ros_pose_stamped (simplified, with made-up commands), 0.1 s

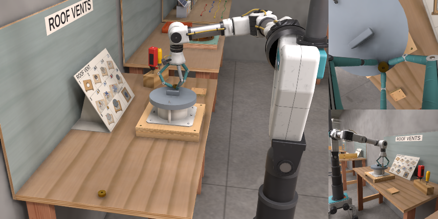R 462 -624 130, 0 0 -100, 48 -88 0, 33, tips 0 -23 167, 20 11 167, -20 12 167. Base. Camera 134 1033 850, 20 -88 -43, -97 -23 0
pose: {position: {x: 0.4620, y: -0.6244, z: 0.1296}, orientation: {x: 0.969, y: 0.249, z: 0.001, w: 0.001}}
gripper: {position: 0.0331}
thumb: {thumb_x: 0.0000, thumb_y: -0.0231, thumb_z: 0.1673}
index: {index_x: 0.0197, index_y: 0.0110, index_z: 0.1674}
middle: {middle_x: -0.0198, middle_y: 0.0122, middle_z: 0.1671}
base: {forward: 0.0000, left: 0.0000, turn_left: 0.000}

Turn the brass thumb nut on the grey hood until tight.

pose: {position: {x: 0.4617, y: -0.6241, z: 0.1297}, orientation: {x: 0.955, y: 0.295, z: 0.001, w: 0.001}}
gripper: {position: 0.0336}
thumb: {thumb_x: 0.0000, thumb_y: -0.0233, thumb_z: 0.1673}
index: {index_x: 0.0199, index_y: 0.0106, index_z: 0.1670}
middle: {middle_x: -0.0193, middle_y: 0.0121, middle_z: 0.1667}
base: {forward: 0.0000, left: -0.0001, turn_left: 0.000}
